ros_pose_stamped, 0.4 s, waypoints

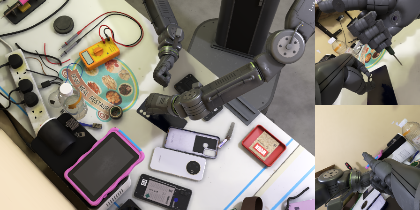R 489 -122 128, 64 76 7, 75 -64 16, 0, tips 59 78 67, 19 36 49, 5 34 43, -10 33 39, -23 30 41. L 536 -169 38, 0 -21 -98, 0 98 -21, 6, tips 13 -26 104, 13 -53 105, 6 -37 63, -8 -34 55, -18 -33 50. Base. Camera 1045 67 1380, -36 -16 -92, -34 94 -3
right_pose: {position: {x: 0.4888, y: -0.1225, z: 0.1278}, orientation: {x: -0.594, y: -0.336, z: -0.685, w: 0.256}}
right_gripper: {position: 0.0000}
right_thumb: {thumb_x: 0.0588, thumb_y: 0.0776, thumb_z: 0.0672}
right_index: {index_x: 0.0192, index_y: 0.0355, index_z: 0.0493}
right_middle: {middle_x: 0.0049, middle_y: 0.0344, middle_z: 0.0435}
right_ring: {ring_x: -0.0099, ring_y: 0.0333, ring_z: 0.0392}
right_little: {little_x: -0.0234, little_y: 0.0299, little_z: 0.0410}
left_pose: {position: {x: 0.5358, y: -0.1692, z: 0.0379}, orientation: {x: 0.000, y: 0.994, z: -0.105, w: 0.000}}
left_gripper: {position: 0.0061}
left_thumb: {thumb_x: 0.0125, thumb_y: -0.0264, thumb_z: 0.1041}
left_index: {index_x: 0.0128, index_y: -0.0535, index_z: 0.1054}
left_middle: {middle_x: 0.0055, middle_y: -0.0367, middle_z: 0.0626}
left_ring: {ring_x: -0.0083, ring_y: -0.0337, ring_z: 0.0553}
left_little: {little_x: -0.0176, little_y: -0.0332, little_z: 0.0498}
base: {forward: 0.0000, left: 0.0000, turn_left: 0.000}

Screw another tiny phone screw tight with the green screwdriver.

right_pose: {position: {x: 0.4888, y: -0.1221, z: 0.1361}, orientation: {x: -0.594, y: -0.335, z: -0.685, w: 0.256}}
right_thumb: {thumb_x: 0.0541, thumb_y: 0.0806, thumb_z: 0.0671}
right_index: {index_x: 0.0187, index_y: 0.0370, index_z: 0.0470}
right_middle: {middle_x: 0.0047, middle_y: 0.0368, middle_z: 0.0441}
right_ring: {ring_x: -0.0101, ring_y: 0.0349, ring_z: 0.0390}
right_little: {little_x: -0.0236, little_y: 0.0309, little_z: 0.0399}
left_pose: {position: {x: 0.5360, y: -0.1689, z: 0.0379}, orientation: {x: 0.000, y: 0.994, z: -0.105, w: 0.000}}
left_gripper: {position: 0.0058}
left_thumb: {thumb_x: 0.0125, thumb_y: -0.0263, thumb_z: 0.1041}
left_index: {index_x: 0.0126, index_y: -0.0527, index_z: 0.1047}
left_ring: {ring_x: -0.0083, ring_y: -0.0336, ring_z: 0.0553}
left_little: {little_x: -0.0173, little_y: -0.0331, little_z: 0.0497}
base: {forward: 0.0000, left: -0.0002, turn_left: 0.000}
